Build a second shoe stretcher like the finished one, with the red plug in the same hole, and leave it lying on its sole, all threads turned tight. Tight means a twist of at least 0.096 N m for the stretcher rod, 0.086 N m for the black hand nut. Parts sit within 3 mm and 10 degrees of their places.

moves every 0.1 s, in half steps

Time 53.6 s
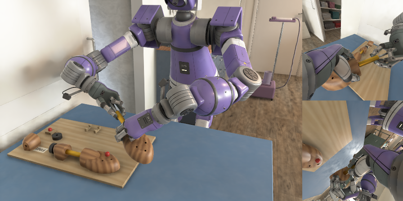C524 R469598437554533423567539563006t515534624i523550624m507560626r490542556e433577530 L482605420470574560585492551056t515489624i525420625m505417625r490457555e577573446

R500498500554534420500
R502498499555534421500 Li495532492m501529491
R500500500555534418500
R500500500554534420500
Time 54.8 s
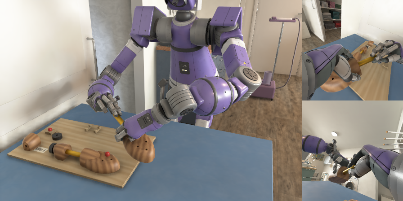C524 R469598437555533423486413453006t515534624i524550624m508560626r490543556e445602556 L482605420471574560585492552055t517489624i523419626m506417625r490457555e577573446

R500500500555534421500
R499502498555536421500
R499502498556536420500
R500502500557536417500i498497499
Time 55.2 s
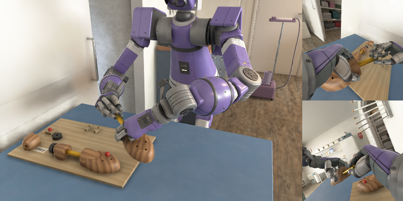C524 R469598437554532423431465437006t515534624i524550624m508560626r490543556e448606562 L482605420471574560585492552055t516489624i524419626m507417625r490457555e577573446

R500502500555534421500
R500502500556534420500
R499502498557534422500e525508435
R498502501557534422500
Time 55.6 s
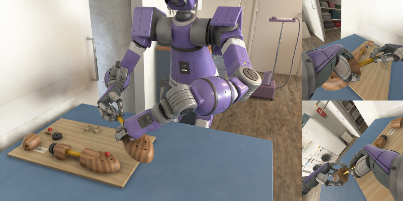C524 R469598437554532422417538458006t515534624i523550624m508560626r490543556e455609553 L482605420471574560585492551055t514489624i524419625m507417625r490457555e577573446

R498502501554532424500t501516495i499497499m498488495
R501502502534518456500t500505499i500499500m499496499
R501500502512506485500t500499500i500501500m501500500
Rt500498500i500502500m501501500
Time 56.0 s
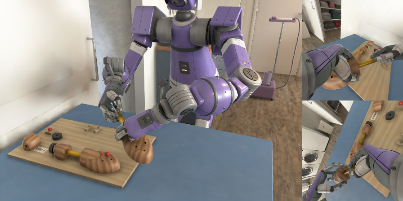C524 R470598437554532422429566478008t515533624i523550624m508561627r490543556e459609542 L482605420471574560586492551055t512489624i525420625m508417625r490457555e577573446

Rt500498500i500503500m501501499
Rt500498500i500503500m500502499
Rt500495499i500509500m500505499r500499501
Rt499493500i501515501m499506500r500498505
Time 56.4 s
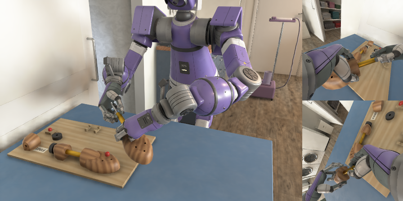C524 R470598437554533423428566478018t516528624i523557624m508565625r490543557e459609542 L482605420471574560586492551055t512489624i525420625m508417625r490457555e577573446

Rt499495500m499504500r500497507
Rt500498501i501507501m499501500r500498507 Lt510444478
R500500500497498507500i500502500m499501499r500499505
R499500498476486534500t500501500m499501500e484502538
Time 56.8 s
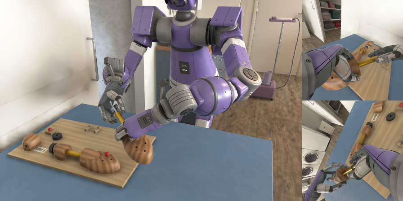C524 R470598437554533423425561474028t515525625i524567625m507568625r490540565e458609542 L482605420471574560585492551055t514489624i525420625m508417625r490457555e577573446

R499500498455472564500
R499498503445466579500r500500501
R500498504443466583500e474494572
R501500502443466583500
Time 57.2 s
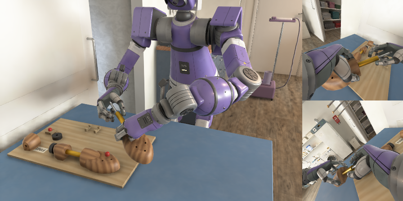C524 R469598437554533423419496442027t515526624i524567625m506568625r490540566e453609557 L482605420471574560585492551055t514489624i525420625m508417625r490457555e577573446

R501500502441464584500
R501500502442466581500
R501502502443464583500
R500500500444464580500
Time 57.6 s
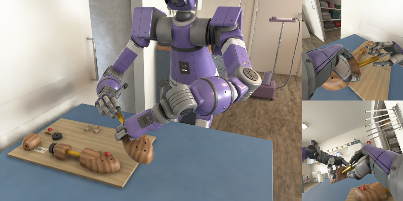C524 R469598437554533423460429442027t515526624i524567625m506568625r490540566e447605562 L482605420471574560585492551055t514489624i525420625m508417625r490457555e577573446

R498500501442464581500 Lt509444477
R500500500445466582500e488484451
R502500499445466582500
R503500501445464582500
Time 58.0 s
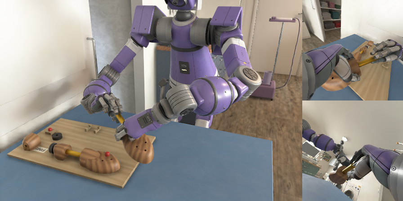C524 R469598437553533422524406477027t515526624i524567625m506568625r490540566e444601552 L482605420471574560585492551055t515489624i525420625m507417625r490457555e577573446

R501500502445464582500
R500498500445464582500
R500496500445464582500
R500496500445464582500
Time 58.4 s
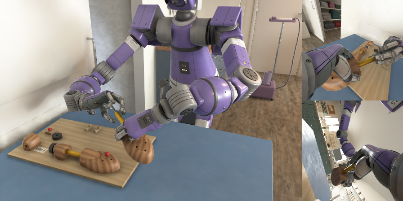C524 R469598437554532422570432520027t515526624i524567625m506568625r490540566e440592538 L482605420471574560585492551055t515489624i525420625m507417625r490457555e577573446

R500498500446464583500
R500498500446464583500
R500498500443466583500
R500498500445466582500
